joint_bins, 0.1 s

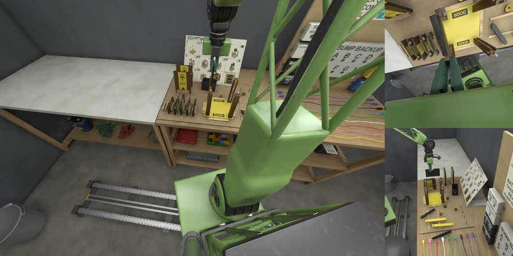R joints 8 6 123 0 51 14, 557 -66 257, 0 0 -100, -37 -93 0, 8. Torso joints 546. Camera 11 176 599, 57 -15 -81, -25 -97 0

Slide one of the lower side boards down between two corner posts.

128 128 129 128 127 128 1 128
